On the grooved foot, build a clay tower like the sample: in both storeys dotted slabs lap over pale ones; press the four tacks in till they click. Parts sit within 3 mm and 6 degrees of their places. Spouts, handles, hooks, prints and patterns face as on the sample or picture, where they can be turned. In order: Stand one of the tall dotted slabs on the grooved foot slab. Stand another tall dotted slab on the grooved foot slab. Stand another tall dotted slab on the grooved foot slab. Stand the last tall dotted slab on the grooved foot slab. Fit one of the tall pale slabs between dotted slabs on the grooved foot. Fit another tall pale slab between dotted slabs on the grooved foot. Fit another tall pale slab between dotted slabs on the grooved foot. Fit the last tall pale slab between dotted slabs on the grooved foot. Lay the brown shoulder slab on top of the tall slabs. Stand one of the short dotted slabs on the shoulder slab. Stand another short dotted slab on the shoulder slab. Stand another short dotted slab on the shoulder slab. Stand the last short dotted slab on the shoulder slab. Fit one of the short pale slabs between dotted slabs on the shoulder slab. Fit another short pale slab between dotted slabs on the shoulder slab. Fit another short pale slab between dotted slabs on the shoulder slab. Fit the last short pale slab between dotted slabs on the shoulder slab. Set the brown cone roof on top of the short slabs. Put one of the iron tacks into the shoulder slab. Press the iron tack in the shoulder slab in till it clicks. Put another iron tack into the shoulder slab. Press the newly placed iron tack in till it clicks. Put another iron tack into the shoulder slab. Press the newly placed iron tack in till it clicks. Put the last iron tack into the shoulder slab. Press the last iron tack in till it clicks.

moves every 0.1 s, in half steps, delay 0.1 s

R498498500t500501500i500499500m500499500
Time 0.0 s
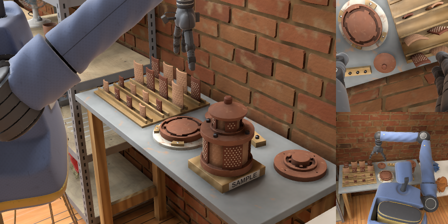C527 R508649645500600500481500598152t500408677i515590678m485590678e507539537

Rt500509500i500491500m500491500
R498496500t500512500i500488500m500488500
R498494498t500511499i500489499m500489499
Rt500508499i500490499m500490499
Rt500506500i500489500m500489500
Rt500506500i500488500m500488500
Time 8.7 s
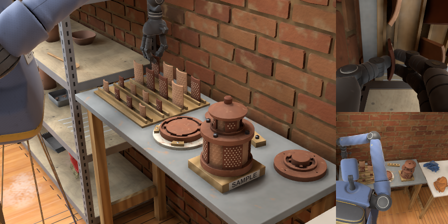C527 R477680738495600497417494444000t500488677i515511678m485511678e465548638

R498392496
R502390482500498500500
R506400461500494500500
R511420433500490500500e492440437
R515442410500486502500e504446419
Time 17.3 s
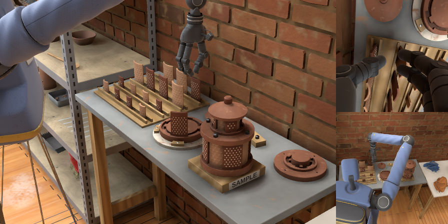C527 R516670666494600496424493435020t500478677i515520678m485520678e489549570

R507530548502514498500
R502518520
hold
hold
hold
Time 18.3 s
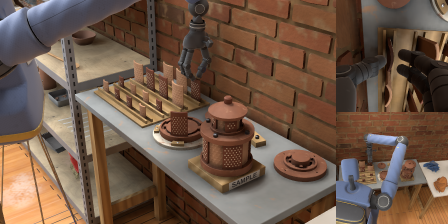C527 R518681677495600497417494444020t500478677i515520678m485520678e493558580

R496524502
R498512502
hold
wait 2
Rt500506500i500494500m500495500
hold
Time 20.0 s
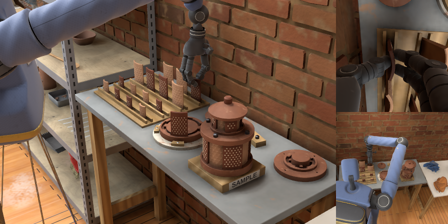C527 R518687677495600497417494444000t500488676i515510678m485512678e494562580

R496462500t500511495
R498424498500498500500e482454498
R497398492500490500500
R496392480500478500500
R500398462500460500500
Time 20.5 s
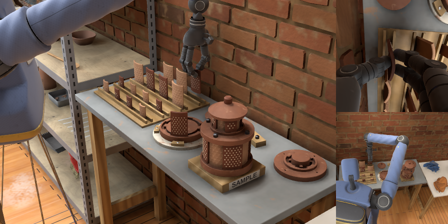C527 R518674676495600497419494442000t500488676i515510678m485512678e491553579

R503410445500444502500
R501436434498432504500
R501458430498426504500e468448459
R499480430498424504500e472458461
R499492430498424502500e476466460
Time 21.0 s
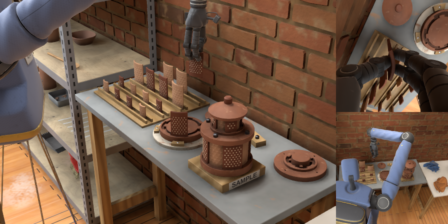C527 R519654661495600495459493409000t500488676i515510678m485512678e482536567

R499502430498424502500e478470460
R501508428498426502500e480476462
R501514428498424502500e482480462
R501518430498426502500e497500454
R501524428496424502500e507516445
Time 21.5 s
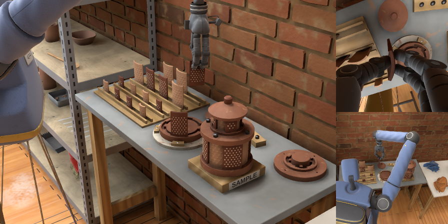C527 R519656642498600491527492404000t500488676i515510678m485512678e475528556

R501532428496424502500e509520445
R501536428496424502500e514532438
R499538430496426500500e510530439
R497546434496430500500e503520449
R498548440496436500500e500512460
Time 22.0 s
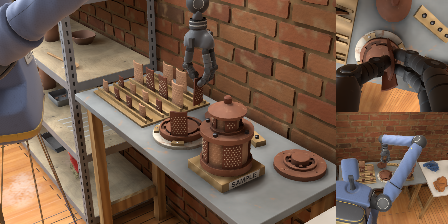C527 R520665622503599489583491444000t500488676i515510678m485512678e476533539

R498544458498452500500e503514472
R499538474498470498500
R499520488
R498504498500496500500
hold
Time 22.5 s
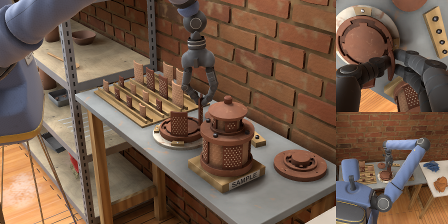C527 R520676611508599489597490479000t500488676i515510678m485512678e477535533

hold
R496506500500502498500
R496516500498502498500
R496518500
R498512502
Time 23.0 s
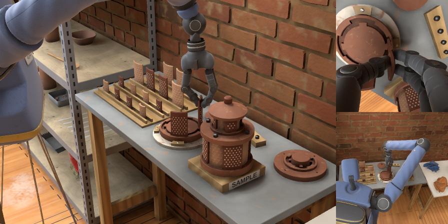C527 R520679611508599488597490479000t500488676i515510678m485512678e478537533

R498506502
R496502504
R497500506
R499500506502500500500
R500500502504500500500
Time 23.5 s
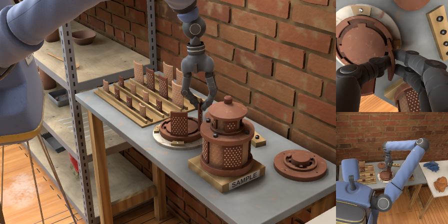C527 R520681611508599488597490479000t500488676i515510678m485512678e479538534

R498502496508498499500
R497506490512498499500
R497508488514498499500
R497504494510498501500
hold
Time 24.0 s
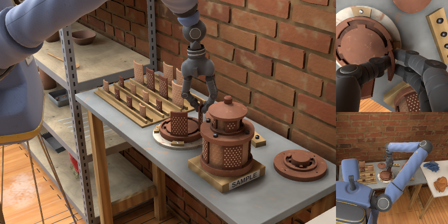C527 R520683610509600496597491479000t500488676i515510678m485512678e478541525

hold
hold
Rt500508497i500493497m500494498
Rt500503499i500497499m500498499
Rt500499500i500501500m500501500
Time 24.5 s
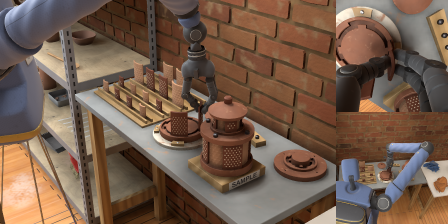C527 R520683610508600498598492480000t500488676i515511678m485512678e478542523

Rt500498500i500502500m500502500
Rt500497500i500503500m500503500
Rt500496500i500504500m500504500
Rt500492500i500508500m500508500
Rm500505500
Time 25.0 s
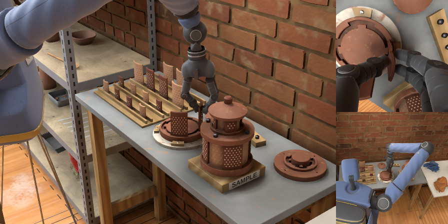C527 R520683610508600498598492480011t500482677i515516679m485517678e478542523

hold
Rm500501500
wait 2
R496464500
R494434505500502498500
R488428519500516498500e479466508
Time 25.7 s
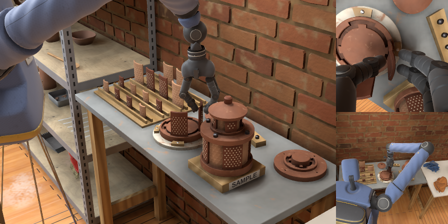C527 R520681610508600498598492480020t500478677i515521679m485520678e477541522

R479446536498532500500e493474531
R474460559498550502500e507486550
R467472574500562502500e516496559
R463484578500568502500e520502564
R460486578500572500500
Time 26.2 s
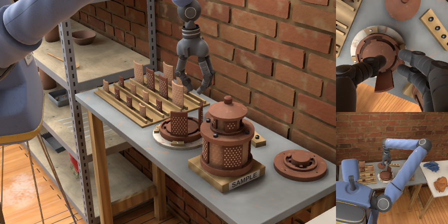C527 R514667623507600495582492443020t500478677i515521679m485520678e476534535

R460490580500574500500
R460494582500574500500
R462498582502572500500
R460500580502572500500e522522564
R460502580502572502500e521524566
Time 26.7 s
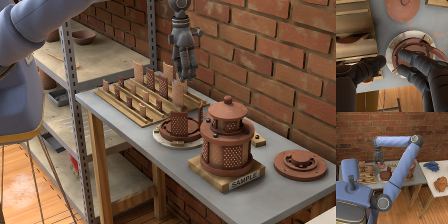C527 R505666642503600493534492406020t500478677i515521679m485520678e481537549

R460504582500572502500
R462508580500572500500
R462510580502572500500
R460512580502572500500
R460514580502572500500e518540561
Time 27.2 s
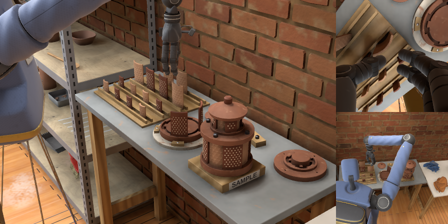C527 R495668664498600493469493405020t500478677i515521679m485520678e486544567

R461518576500568500500
R465522570500564500500
R473528555502548500500
R483528534502532498500
R490518517500516500500
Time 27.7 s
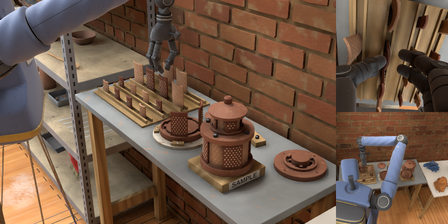C527 R487674683495600495422493438020t500478677i515521679m485520678e491554582

R495504507500506500500
hold
R496498500
R498502500
R498512502
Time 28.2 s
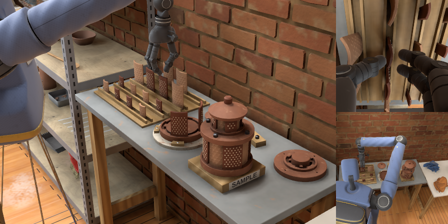C527 R486676685495600496417493444020t500478677i515521679m485520678e492557584

R498524502
R498534502
R498534502
R496530500e508520503
R496524500e506516503
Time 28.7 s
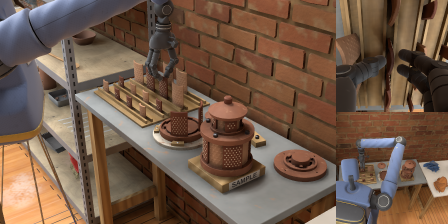C527 R486683685495600496417493444020t500478677i515521679m485520678e494562585

R498512500e504510502
Re502506500
R498498502
hold
Rt500505500i500495500m500496500
Ri500494500m500495500
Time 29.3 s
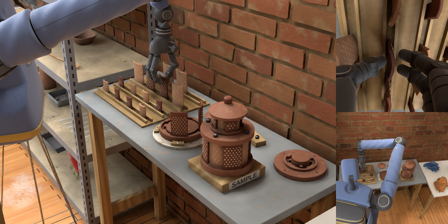C527 R486687685495600496417493444020t500478677i515521679m485520678e494563585

Rt500506500i500494499
Rt500506500i500493499m500495500
Rt500505500i500494500m500495500
Rt500506500i500495500m500495500
Rt500501500i500499500m500495500
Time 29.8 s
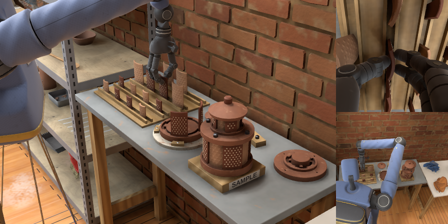C527 R486687685495600496417493444004t500486677i515512678m485514678e494563585

Rt500503499i500498499m500498499
Rt500507496i500494497m500496497
Rt500512494i500491496m500493496
Rt500512494i500490496m500492497
Rt500511495
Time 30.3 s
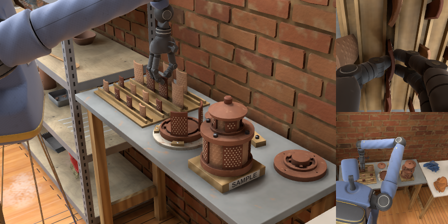C527 R486687685495600496417493444001t500488676i515511678m485512677e494563585

hold
Rm500492497
hold
R498492500
R498464500
R498432500
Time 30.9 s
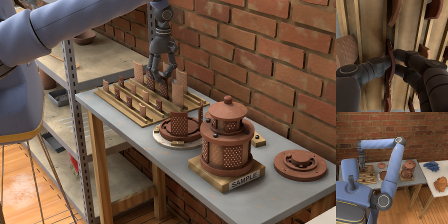C527 R486686685495600496417493444000t500489676i515511678m485512678e494562585

R496406502e479444486
R496398500500502500500e473436487
R501398494500512500500e462420482
R504414481500524500500e465430471
R511430467500540502500e471442453
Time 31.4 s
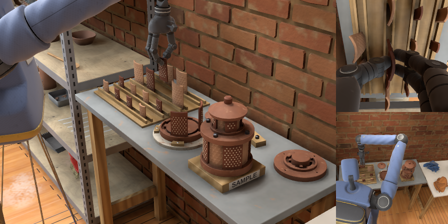C527 R486662683495600497414494449000t500489676i515511678m485512678e485543579

R516448456502556504500e482462437
R519464448502566502500e499490426
R519476444502570502500e510512419
R519488444502570502500e514524418
R519492444502572502500e514528418
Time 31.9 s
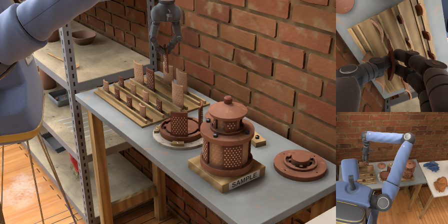C527 R490652672493600502400493495000t500489676i515511678m485512678e484539563

R517496444502572500500e512530420
R517500444502570500500e508530423
R517506444502570500500e507532425
R517510444502570500500e503530427
R519516444502572500500e492510435
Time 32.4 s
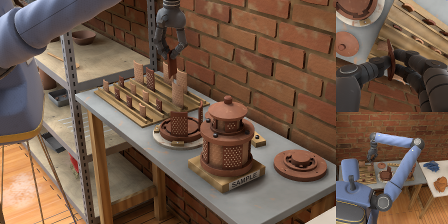C527 R495652657497600509418492556000t500489676i515511678m485512678e486546542

R517520444502572498500e484496441
R517522444502572498500e489506445
R517528444500570498500e497522448
R519538444500570498500e503534451
R517546446500570498500e508540457
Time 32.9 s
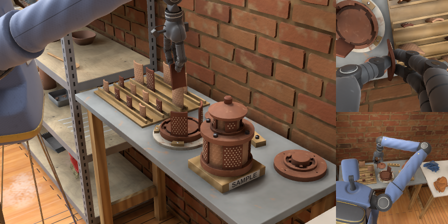C527 R501658641505599510470491595000t500489676i515511678m485512678e483549526

R514554454500560498500e511540467
R511558467500548498500e512540479
R504556480500530498500e513536489
R501542492500514498500
R500522498500506498500
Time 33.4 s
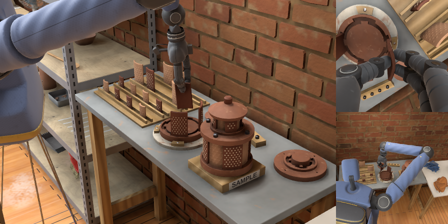C527 R505674629510599507519491598000t500489676i515511678m485512678e486560520

hold
hold
hold
R496506500502500498500
R496514500
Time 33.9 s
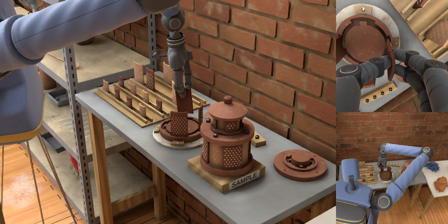C527 R505676629511599507521491597000t500489676i515511678m485512678e486560520

R496516500
R496512502
R496508502
R496504500
R494500501
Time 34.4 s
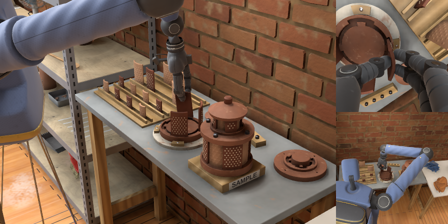C527 R505680629512599508521490597000t500489676i515511678m485512678e487563519

R492498503
R496500502500498504500
R502502502501498508500
R508506501501498512500
R510508501499498514500
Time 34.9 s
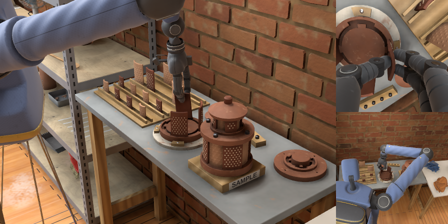C527 R504681629509599508520490597000t500489676i515511678m485512678e488564519

R506506501
hold
hold
hold
Rt500507497i500493497m500494497
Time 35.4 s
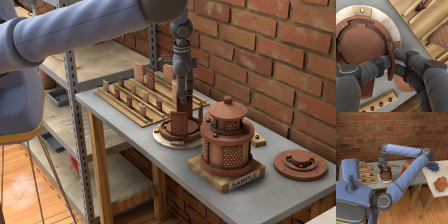C527 R506683629503600508520491598000t500489676i515511678m485512678e489566519

Rt500503499i500498499m500498499
Rt500499500i500501500m500501500
Rt500498500i500502500m500502500
Rt500497500i500503500m500503500
Rt500496500i500504500m500504500
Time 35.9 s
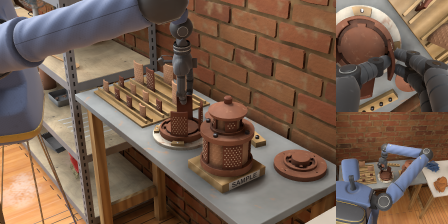C527 R506683629503600508520491598004t500486677i515512678m485513678e489566519

Rt500493500i500507500m500507500
Rt500494500i500506500
hold
Rt500498500
Ri500501500
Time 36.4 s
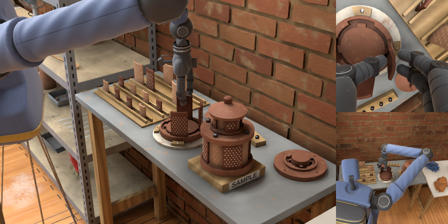C527 R506683629503600508520491598019t500479677i515520678m485521678e489566519

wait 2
R496464502e489478495
R494432505500496500500
R488424519500482500500
R480442538498468500500
R474456561498450500500e503466552
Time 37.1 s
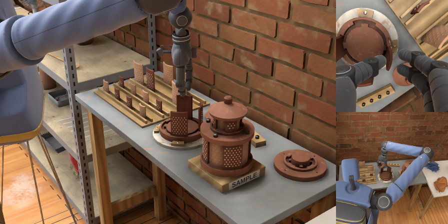C527 R504671631502600509511491599020t500478677i515520678m485521678e486558521

R467468576498436500500e505464568
R464480580498430500500
R460486580500428500500
R460490582500426500500e508482582
R462494582500426500500e505480588
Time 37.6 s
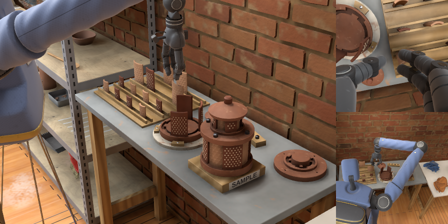C527 R497665649498600507459493591020t500478677i515520678m485521678e487551538

R460498582500426500500e501482592
R460502584500428500500e499484593
R460504582500428500500e495486595
R460506582500426500500e492486597
R460510580500426500500e490488598
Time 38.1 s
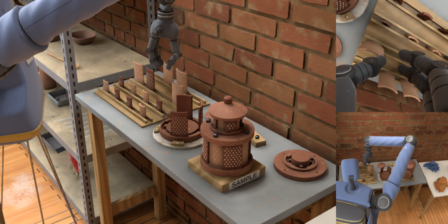C527 R486665673493600502408493539020t500478677i515520678m485521678e486544569

R462510582502428498500e486488598
R462514582502428498500e480490598
R460518582502428500500e476492601
R461522578500432500500
R463526572502436498500
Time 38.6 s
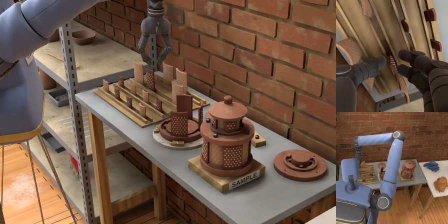C527 R478669693493600498402493480020t500478677i515520678m485521678e482541591

R471532555502450498500
R483530536502468500500
R490518517502484500500
hold
R498496500500500500500
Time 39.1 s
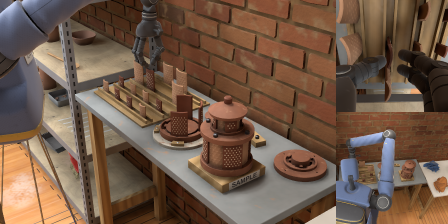C527 R472676705495600496418493444020t500478677i515520678m485521678e478542608

hold
hold
R498512502500502500500
R498526502
R498536502500502500500
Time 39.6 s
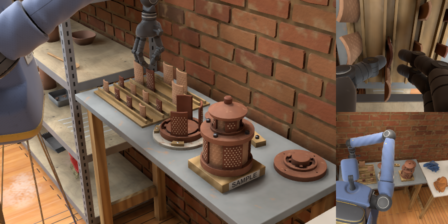C527 R472677705495600496417493444020t500478677i515520678m485521678e478543608

R500536500
R498532500e507520509
R496524500
R496512502
hold
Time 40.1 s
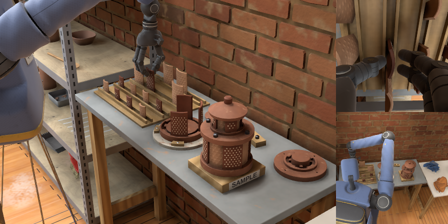C527 R472686705494600496417493445020t500478677i515520678m485521678e480548610

hold
hold
Rt500505500i500495500m500496500
hold
Rt500505500i500495500m500496500
Rt500505500i500495500m500496500
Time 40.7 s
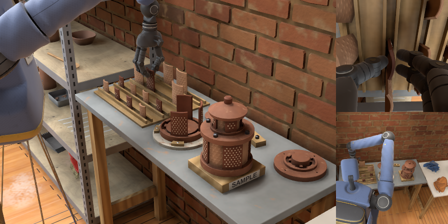C527 R472687706495600496417493445012t500482677i515516678m485518678e481549610

Rt500505500i500495500m500496500
Rt500505500i500495500m500496500
Rt500505500i500494500m500496500
Rt500500499i500499500m500496500
Rt500504498i500497498m500498499
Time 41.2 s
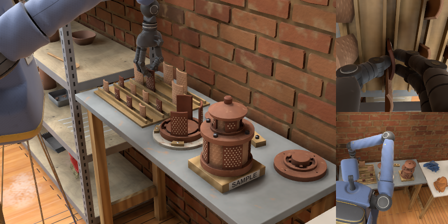C527 R472687706495600496417493445002t500488677i515511679m485513678e481549610

Rt500509496i500494497m500495498
Rt500513495i500491496m500493497
Rt500512495m500493497
Ri500491496m500492496
hold
